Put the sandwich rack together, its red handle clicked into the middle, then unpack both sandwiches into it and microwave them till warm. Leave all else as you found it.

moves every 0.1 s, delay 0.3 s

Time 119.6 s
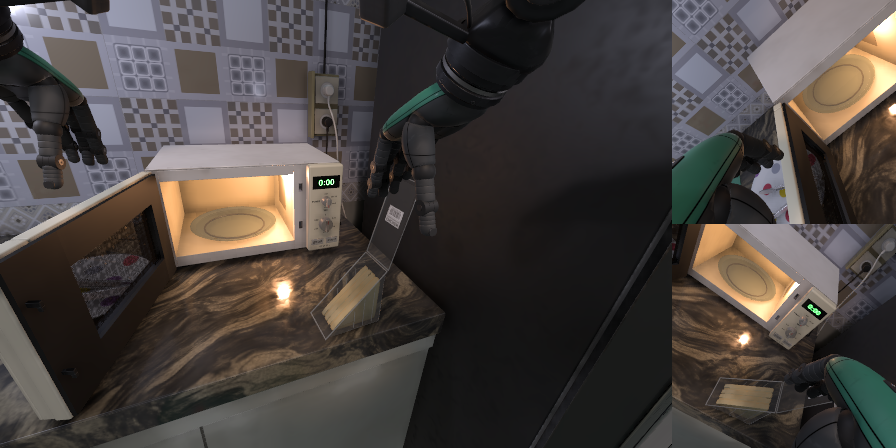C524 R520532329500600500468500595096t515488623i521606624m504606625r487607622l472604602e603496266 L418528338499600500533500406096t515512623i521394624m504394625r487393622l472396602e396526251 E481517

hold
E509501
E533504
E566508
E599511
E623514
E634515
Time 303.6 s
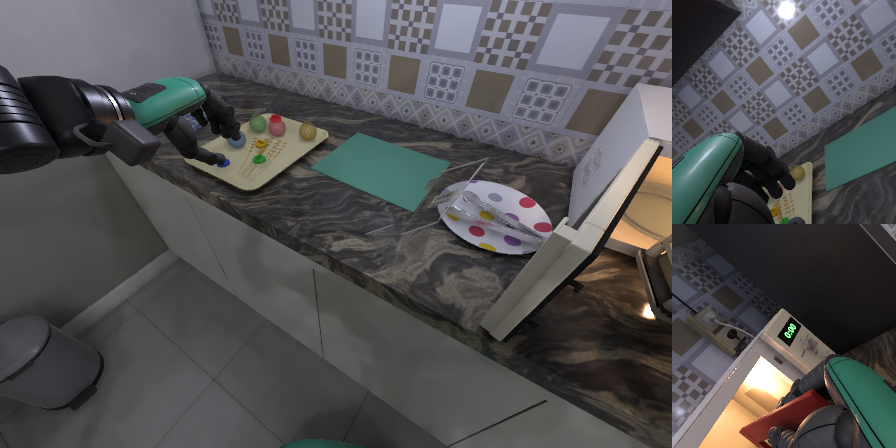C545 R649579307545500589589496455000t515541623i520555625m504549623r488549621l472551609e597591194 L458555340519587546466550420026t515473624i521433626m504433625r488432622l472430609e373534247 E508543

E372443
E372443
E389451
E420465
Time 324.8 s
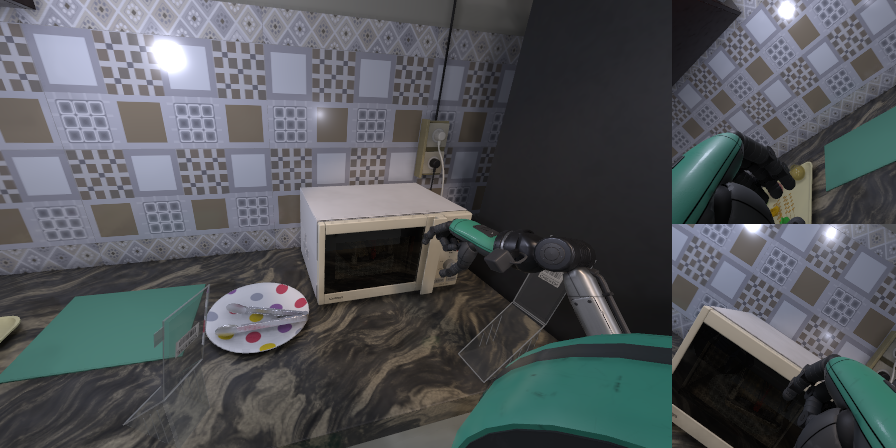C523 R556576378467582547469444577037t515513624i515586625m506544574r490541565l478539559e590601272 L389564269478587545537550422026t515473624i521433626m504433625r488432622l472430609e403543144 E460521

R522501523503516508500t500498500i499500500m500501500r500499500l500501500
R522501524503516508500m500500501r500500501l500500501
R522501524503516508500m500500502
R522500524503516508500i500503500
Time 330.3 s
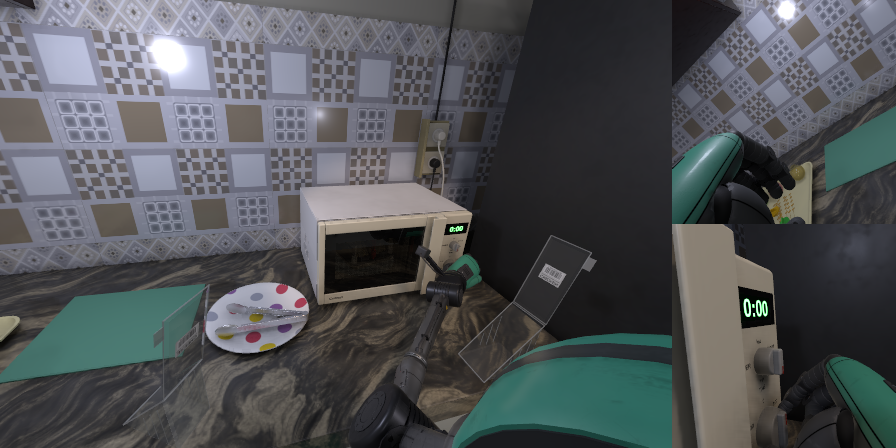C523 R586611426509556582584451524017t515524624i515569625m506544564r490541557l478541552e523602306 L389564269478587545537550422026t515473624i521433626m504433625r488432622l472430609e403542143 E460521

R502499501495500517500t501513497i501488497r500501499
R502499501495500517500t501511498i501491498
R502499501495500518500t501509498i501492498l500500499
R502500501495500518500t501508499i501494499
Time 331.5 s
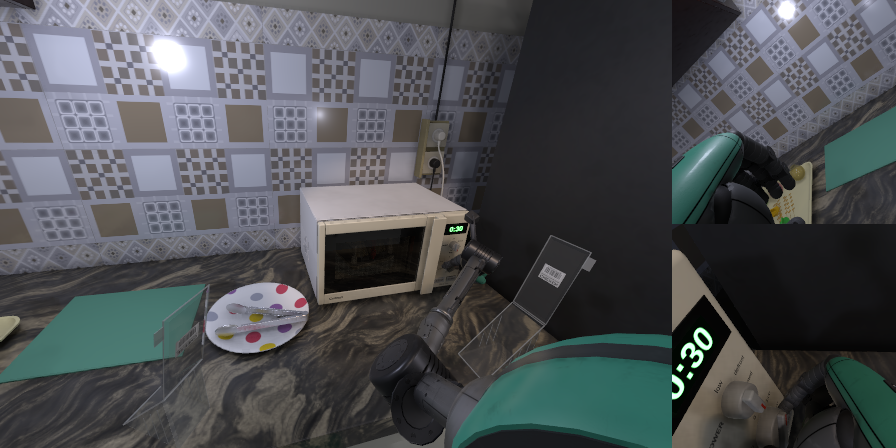C523 R587611426464563569593525526018t515524624i515569625m506544565r490542558l479541552e530591320 L389564269478587545537550422026t515473624i521433626m504433625r488432622l472430609e403542144 E460521

R501499501498500508500t502508498i501492498m500500498l500501499
Rt502507499r500501498
R500499500500500500500t502508498i501491498l501501499
Rt503511498i502488498m500501499
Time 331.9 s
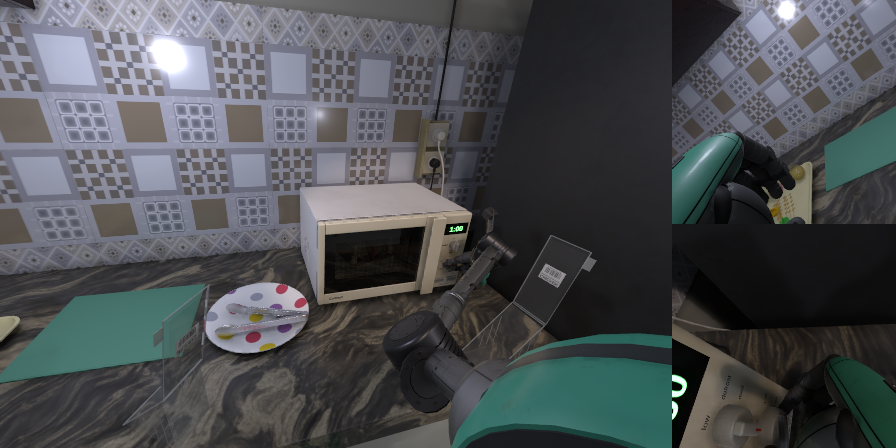C523 R587611426450557565584548524018t514524624i515569625m506544566r490542559l478540553e535585325 L389564269478587545537550422026t515473624i521433626m504433625r488432622l472430609e403542143 E460521

Rt502509498i501491498l500500499
Rt500503500i500497500m500499500l499500500
Rt500499500i500501500m500499501
Rt500498500i500501500l500500501
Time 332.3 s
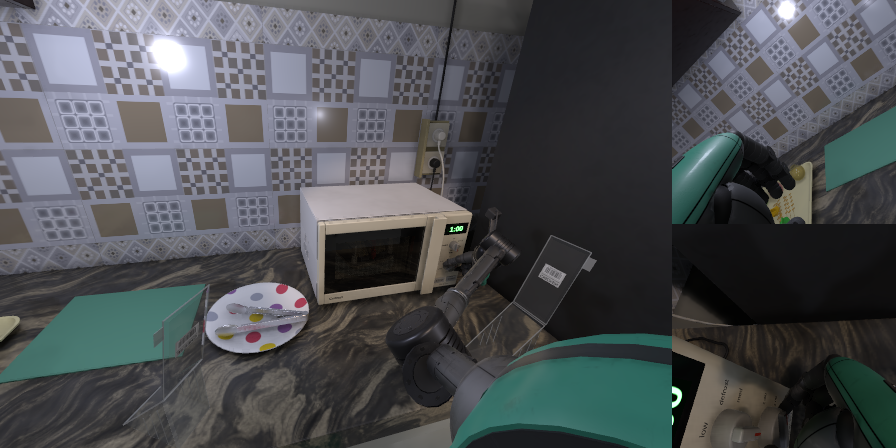C523 R587611426448556565583550523017t514525624i515569625m506544564r490543557l479542552e536584326 L389564269478587545537550422026t515473624i521433626m504433625r488432622l472430609e403542143 E460521

Rt500498500i500502500
Rt500497500i500502500
Rt500494500i500505500m500500501r500499502l501500501
Rt501493500i501506500m500500505r500499504l500500502
Rt501495500m500500506l501498504
Rm500500506l500499503
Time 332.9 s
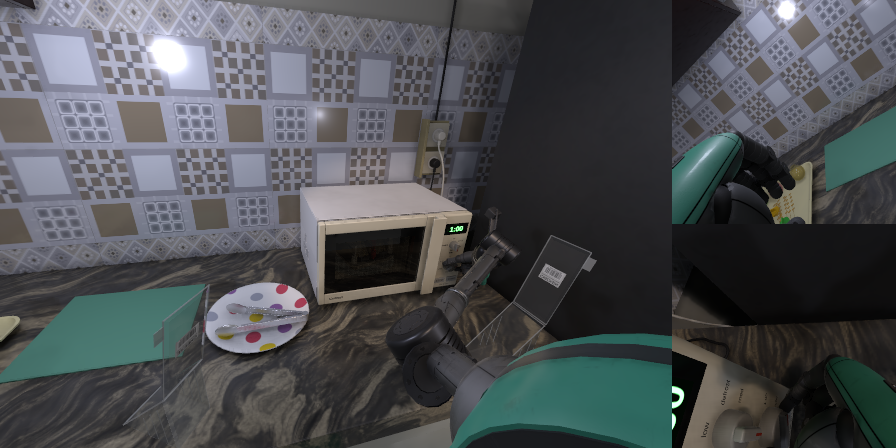C523 R587611426448556565583550523021t514522624i514572626m506544565r490543557l478541552e536584326 L389564269478587545537550422026t515473624i521433626m504433625r488432622l472430609e403542143 E460521

Rm500500505r500500502
Rr500500502l500500502
hold
Rr500500502
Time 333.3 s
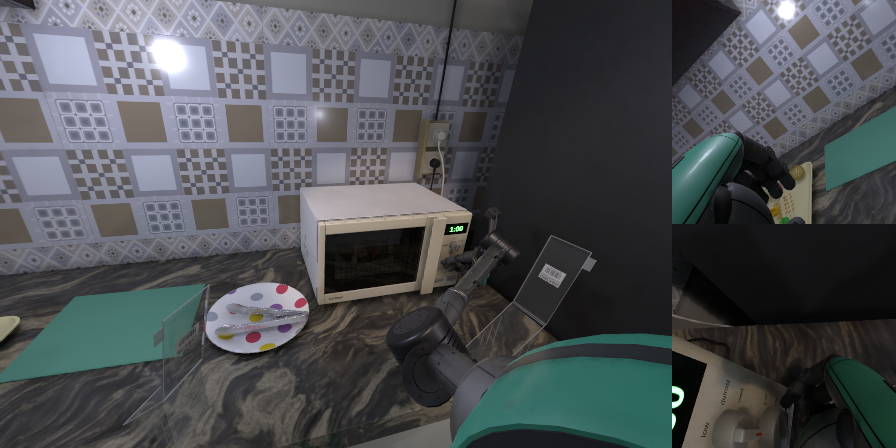C523 R587611426448556565583550523030t515516624i515578626m506544571r490542561l478540556e536584326 L389564269478587545537550422026t515473624i521433626m504433625r488432622l472430609e403542143 E460521

Rr500500502l501500501
hold
Rr500499501l501500501
R501499499r500499501l500499501
R504496492r500499501
R508492484t501503500i500497500r500499501
R505486478500501498500t501509500i500491500
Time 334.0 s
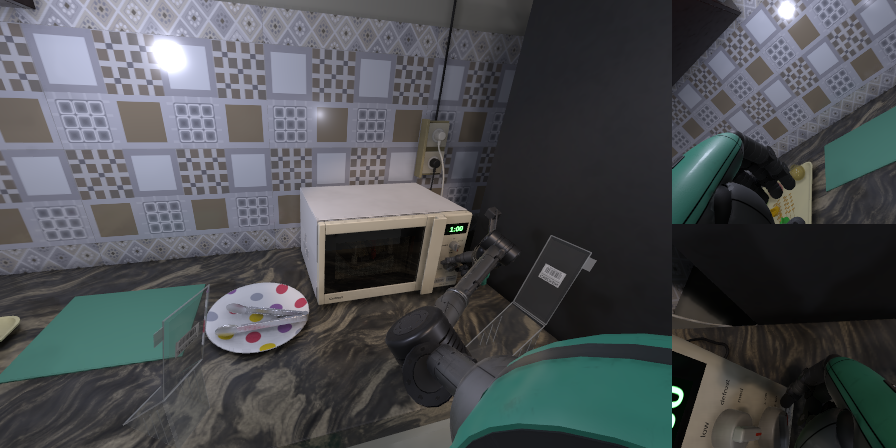C523 R587611426448556565583550523031t515515624i515578626m506544574r490541565l479540558e536584326 L389564269478587545537550422026t515473624i521433626m504433625r488432622l472430609e403542143 E460521

R500481477501503497500t500512500i500488500
R494477477502504495500t500511500i500487500
R491475478502504494500t500509500i500494500
R489474479502505494500t500503500i500495500
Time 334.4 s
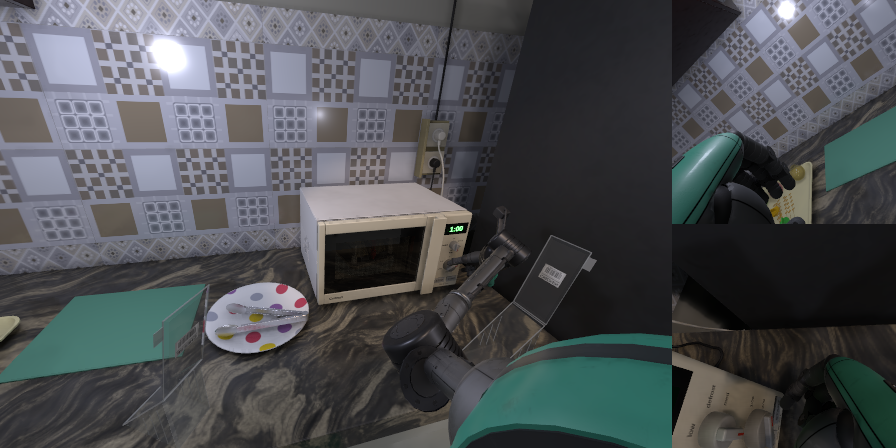C523 R590607420449556565584549523026t515518624i515574626m506544574r490540566l478539559e533585324 L389564269478587545537550422026t515473624i521433626m504433625r488432622l472430609e403542143 E460521

R489474480502505495500t500503500
R489475479502505495500t500504499i501493498
R490475480502505494500t500501500i500499500
R495475483503505493500t500501500i500501500
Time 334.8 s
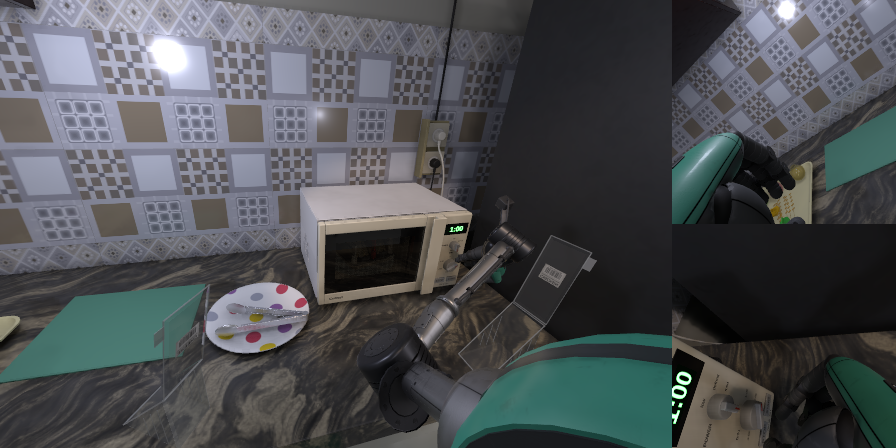C523 R587597411459558570589541518009t515530624i515563626m506544574r490540566l478539559e524588320 L389564269478587545537550422026t515473624i521433626m504433625r488432622l472430609e403542144 E460521

R502479489503506493500
R510495500502506493500
R514511511502506494500
R513523516503505494500
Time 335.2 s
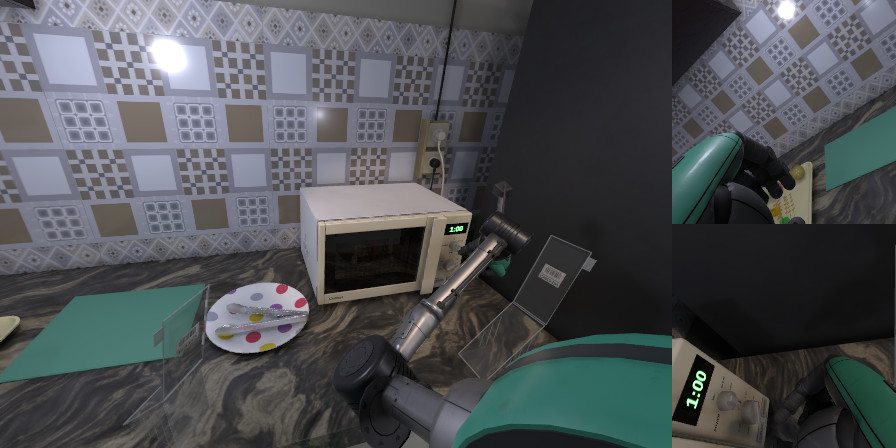C523 R584586403470558575594533512005t515532624i516560625m506544574r490540566l478539559e516590316 L389564269478587545537550422026t515473624i521433626m504433625r488432622l472430609e403542144 E460521

R509528516503505494500
R506530515502506494500
R505530514502506494500e504511490
R505531514503505494500
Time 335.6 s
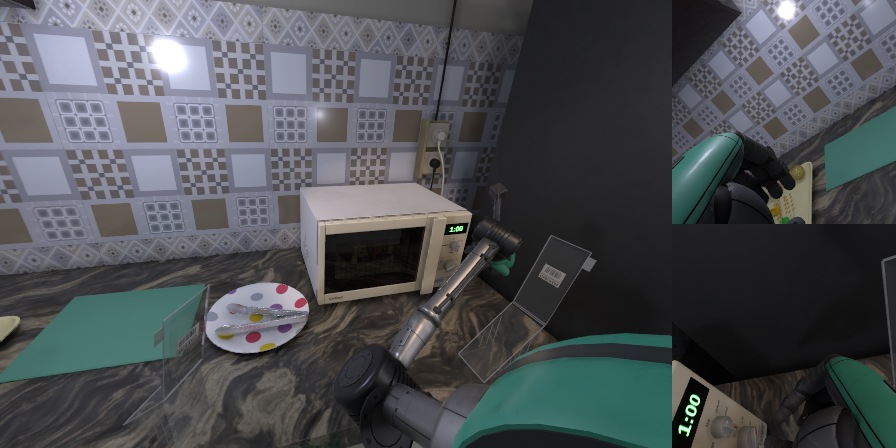C523 R589589406482558580597523505005t515532624i516561625m506544574r490540566l478539559e517593314 L389564269478587545537550422026t515473624i521433626m504433625r488432622l472430609e403542143 E460521

R505531514503505494500
R505531515503506494500
R505531515502506494500
R506530514502506494500
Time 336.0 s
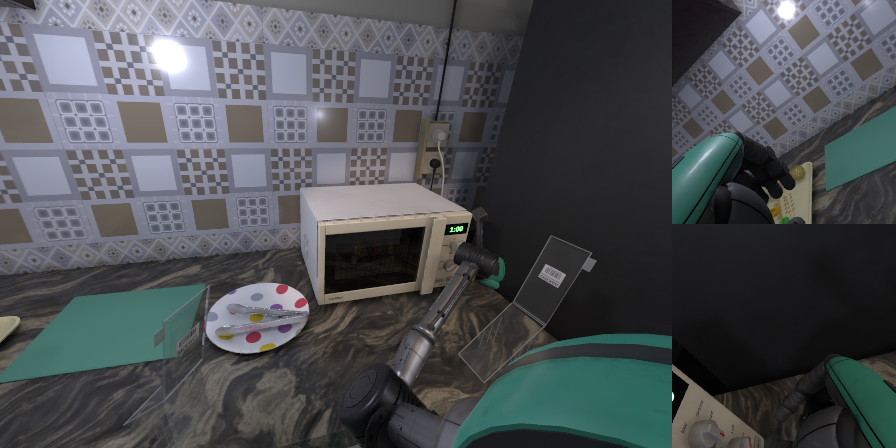C523 R592602412493556583599514499005t515533624i516561625m506544574r490540566l478539559e519597310 L389564269478587545537550422026t515473624i521433626m504433625r488432622l472430609e403542144 E460521

R506529514502506495500
R504527513502505495500
R503521511502504496500
R501513509501502498500
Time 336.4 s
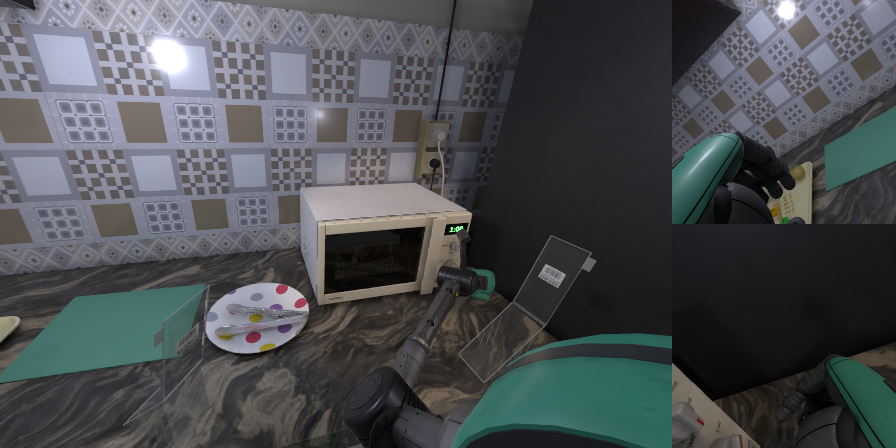C523 R595615419505553584599505491005t515533624i516561625m506544574r490540566l478539559e521598310 L389564269478587545537550422026t515473624i521433626m504433625r488432622l472430609e403542143 E460521

R499504509
R498500508
R498499507
R498499506
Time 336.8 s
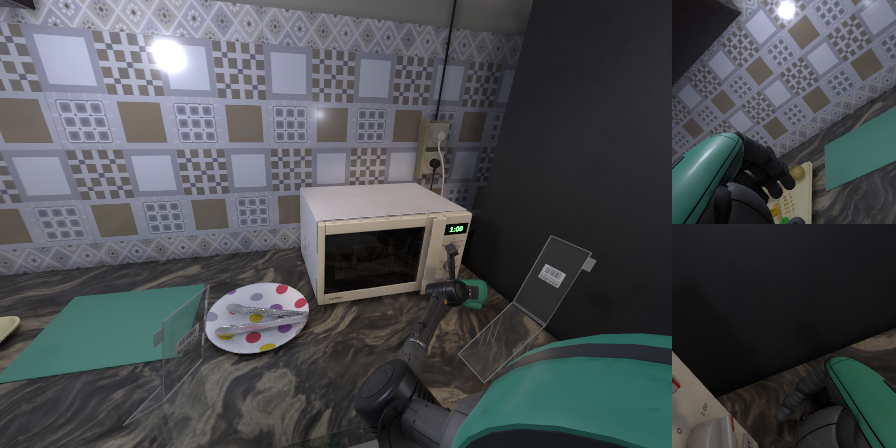C523 R596624424512551585599500486005t515533624i516561625m506544574r490540566l478539559e525597313 L389564269478587545537550422026t515473624i521433626m504433625r488432622l472430609e403542143 E460521

R498499505
R499500503
Rt500499500
hold
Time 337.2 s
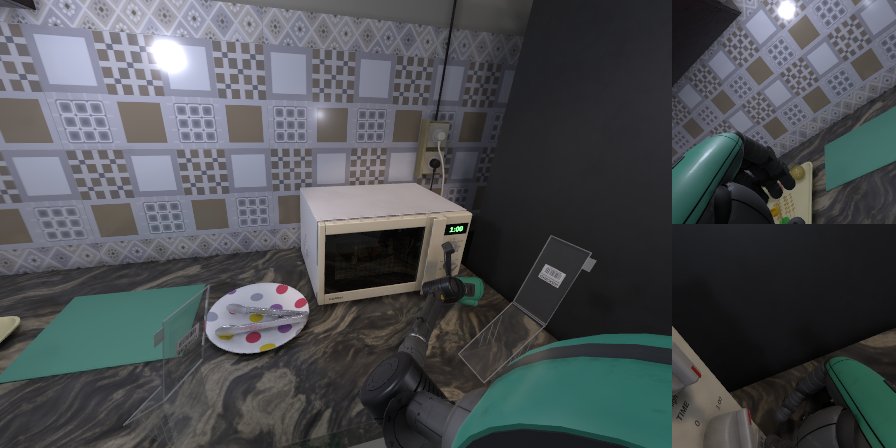C523 R596624427512551585599500486005t515533624i516561625m506544574r490540566l478539559e527596315 L389564269478587545537550422026t515473624i521433626m504433625r488432622l472430609e403542143 E460521

Rt500498501
hold
hold
Rt500497500
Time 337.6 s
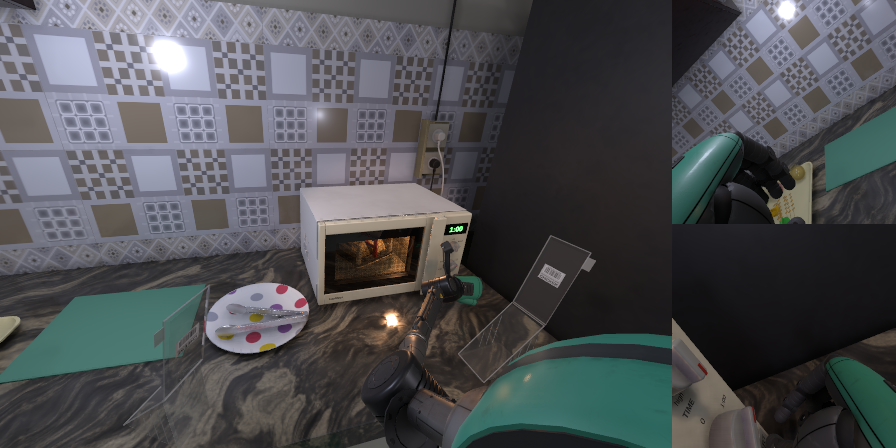C523 R595624428512551585599500486004t515534624i516561625m506544574r490540566l478539559e527595315 L389564269478587545537550422026t515473624i521433626m504433625r488432622l472430609e403543144 E460521

hold
hold
Rt501497501
hold
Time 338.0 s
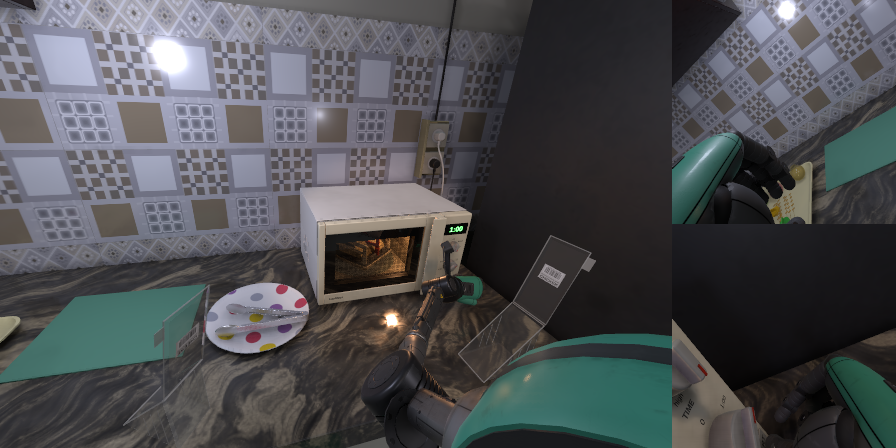C523 R595624428512551585599500486004t515533624i516561625m506544574r490540566l478539559e527595315 L389564269478587545537550422026t515473624i521433626m504433625r488432622l472430609e403543144 E460521

hold
Rt501497501
hold
Rt501496501
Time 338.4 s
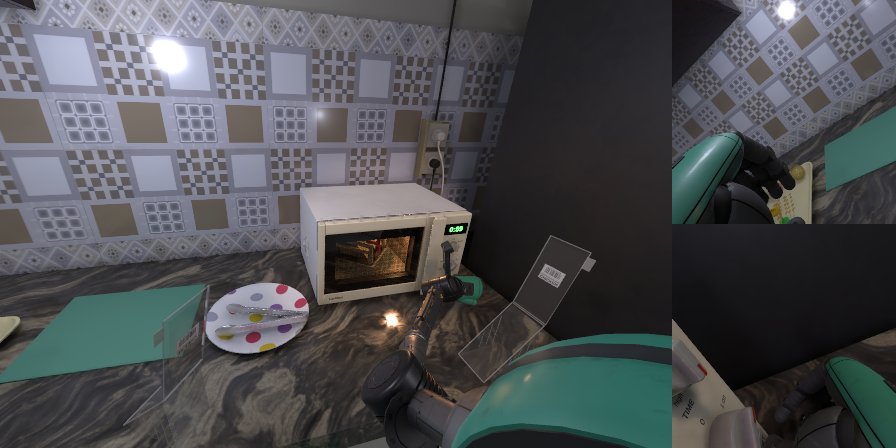C523 R595624428512551585599500486004t515533624i516561625m506544574r490540566l478539559e527595315 L389564269478587545537550422026t515473624i521433626m504433625r488432622l472430609e403543144 E460521

hold
hold
hold
hold
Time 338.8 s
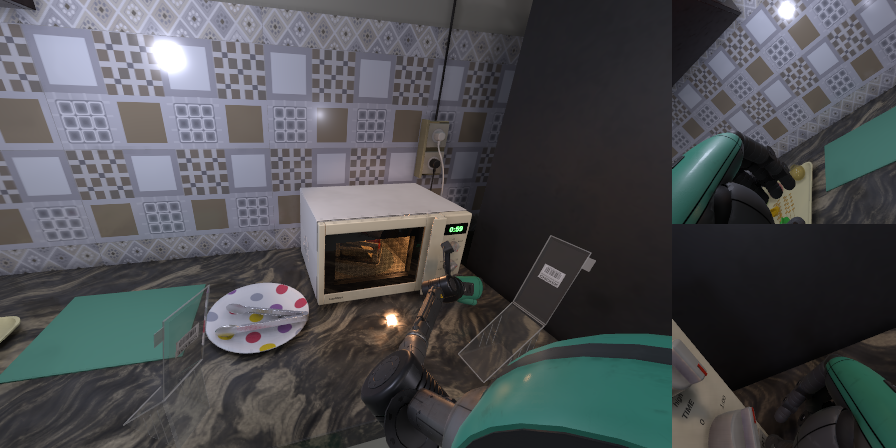C523 R595624428512551585599500486005t515533624i516561625m506544574r490540566l478539559e527595315 L389564269478587545537550422026t515473624i521433626m504433625r488432622l472430609e403543144 E460521

Rt501496501
hold
hold
hold
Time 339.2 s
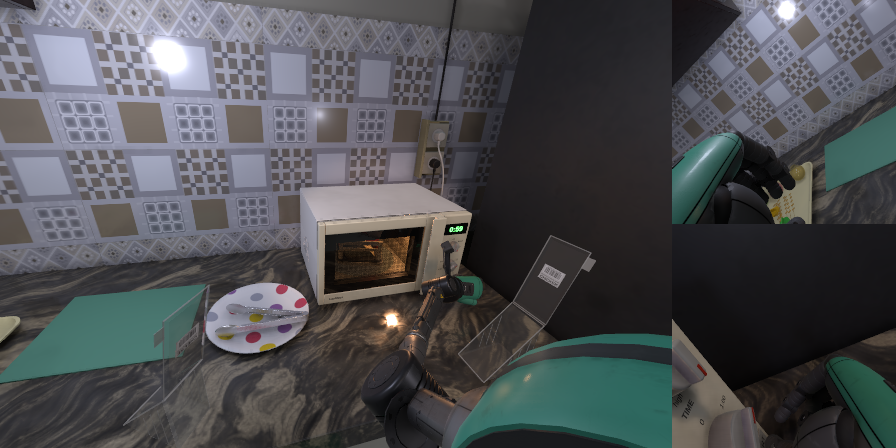C523 R595624428512551585599500486005t515533624i516561625m506544574r490540566l478539559e527595315 L389564269478587545537550422026t515473624i521433626m504433625r488432622l472430609e403543144 E460521

Rt501495501
hold
hold
hold
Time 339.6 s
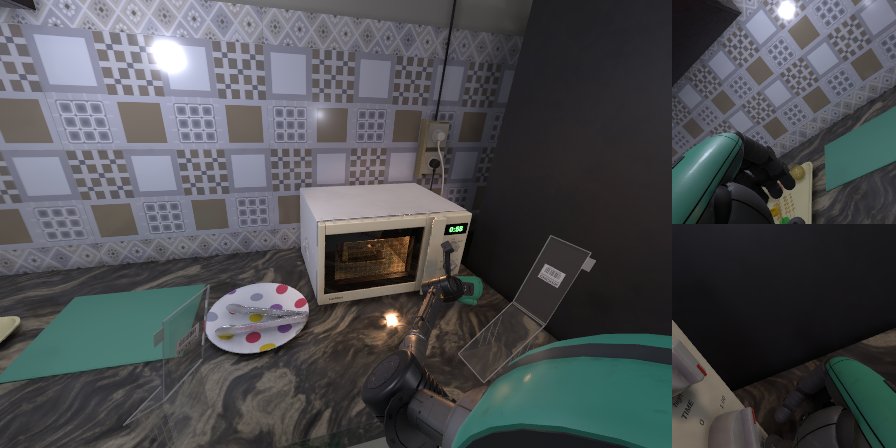C523 R595624428512551585599500486005t515533624i516561625m506544574r490540566l478539559e527595315 L389564269478587545537550422026t515473624i521433626m504433625r488432622l472430609e403543144 E460521

R501499492
R502496482
R500489474500499499500t501499500
R496480471500498498500t500503499
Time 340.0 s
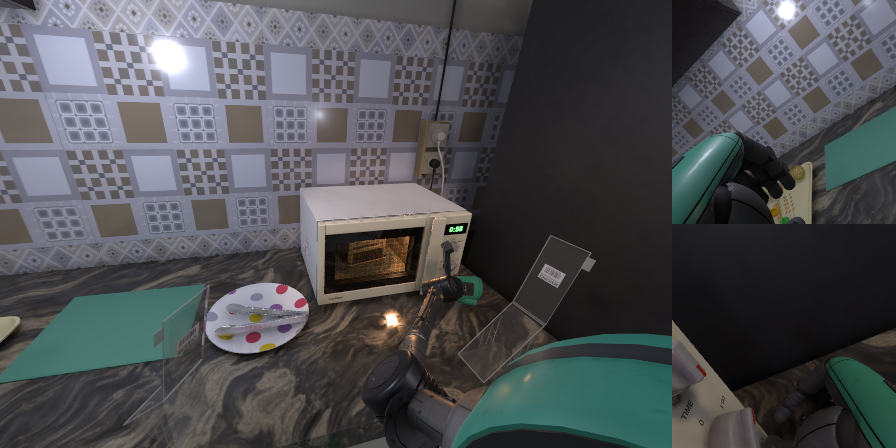C523 R595624428512551585599500486005t515532624i516561625m506544574r490540566l478539559e527595315 L389564269478587545537550422026t515473624i521433626m504433625r488432622l472430609e403543144 E460521

R493470475501495495500t499504499
R491462482502490492500
R490458487502487490500
R489456491502485490500e517521479
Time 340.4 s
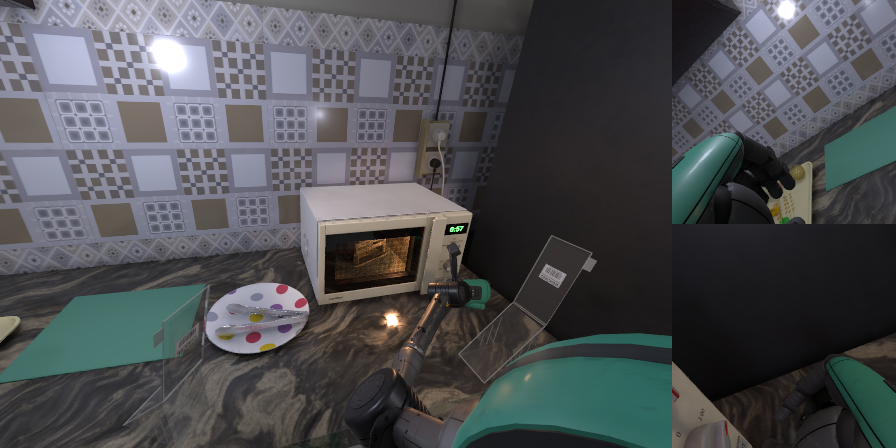C523 R595619418512551586599499487008t516530625i516561625m506544574r490540566l478539559e520599308 L389564269478587545537550422026t515473624i521433626m504433625r488432622l472430609e403542143 E460521

R488456493502485490500e525520481
R488456493502485489500t500497500i499504500e529517484
R489456493503484489500t500491500i499509500
R489456493503484489500t500486500i499514500
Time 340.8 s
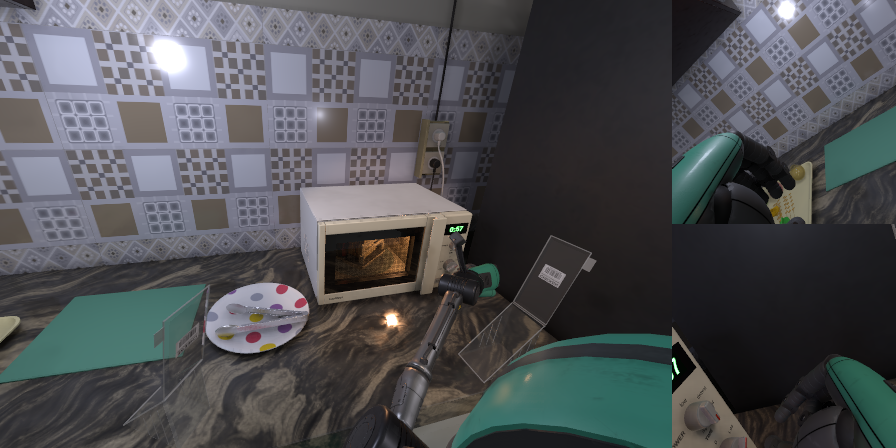C523 R590602412503547588599486504005t515532624i516561625m506544574r490540566l478539559e521606299 L389564269478587545537550422026t515473624i521433626m504433625r488432622l472430609e403542144 E460521

R489456493503484489500t500483500i500517500
R489455493502484489500t500482500i500518500
R489455493502485489500t500485500i500514500
R488455493502485489500t500491500
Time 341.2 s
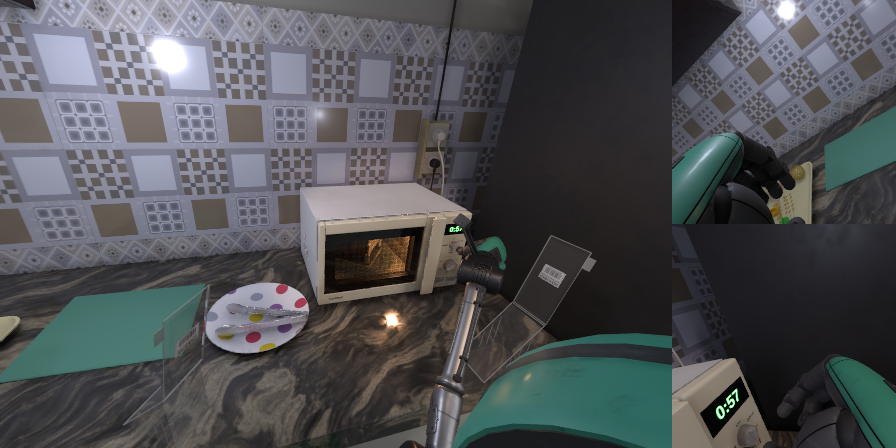C523 R585583409490545589592470525018t515524624i515569625m506544574r490540566l478539559e534612294 L389564269478587545537550422026t515473624i521433626m504433625r488432622l472430609e403542144 E460521

R488456493502484489500
R489456493502484490500
R489457493503485490500
R487458492503485489500
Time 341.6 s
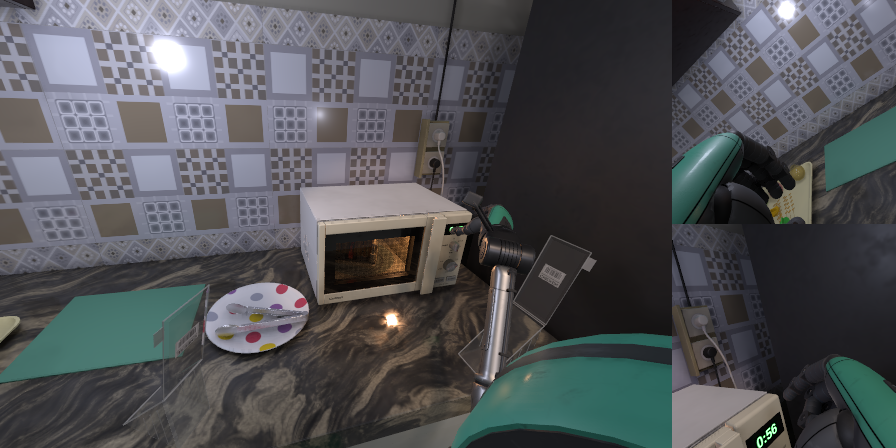C523 R579564405478545587578455543046t515505624i515588625m506544574r490540566l478539559e550612294 L389564269478587545537550422026t515473624i521433626m504433625r488432622l472430609e403542143 E460521

R484463490502485489500e533483507
R481469487502485490500
R476476485502485490500
R472482484502485489500
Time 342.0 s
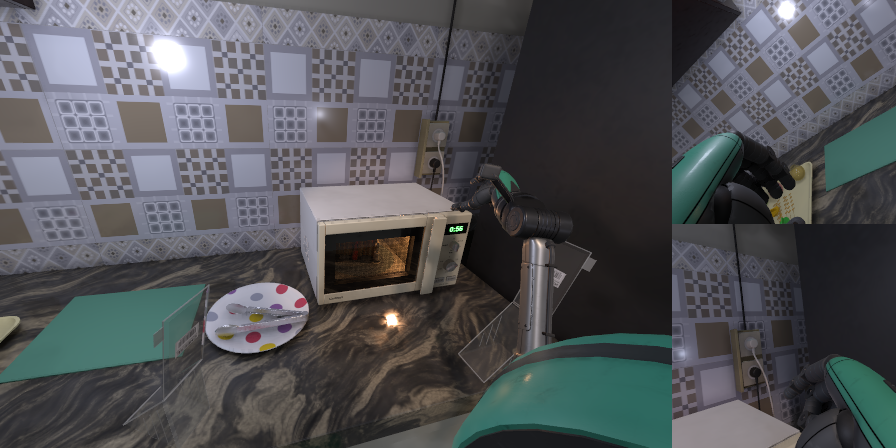C523 R573546402466547582558442557048t515504624i515589625m506544574r490540566l478539559e565606298 L389564269478587545537550422026t515473624i521433626m504433625r488432622l472430609e403542143 E460521

R468489482502485489500
R465494481503485490500
R462497480502484490500
R461498479502484490500
